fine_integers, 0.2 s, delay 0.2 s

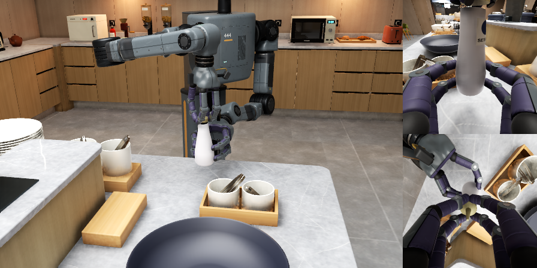R 480 -421 259, -5 -1 -100, 99 -14 -5, 0, tips 23 -8 175, 22 8 173, -22 9 176, -22 -12 173. L 475 -409 133, 52 -82 -23, -85 -53 -1, 50, tips 22 36 175, 22 -33 174, -22 -37 175, -22 39 176. Camera 1478 -1106 666, -77 52 -36, 57 82 -2
48003,-42056,25900,-23468,-20479,674,0,2287,-822,17517,2211,763,17265,-2211,883,17556,-2211,-1172,17348,47456,-40870,13257,18205,-10092,14482,4985,2223,3607,17483,2211,-3298,17411,-2211,-3660,17458,-2211,3869,17551

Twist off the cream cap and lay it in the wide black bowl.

48015,-42078,26032,-22213,-21881,609,0,1355,-948,17506,2111,-185,16817,-2211,372,17350,-2211,120,16754,47482,-40889,13264,18228,-10059,14428,3504,2211,942,16580,2211,64,16179,-2211,284,16033,-2211,-356,15918
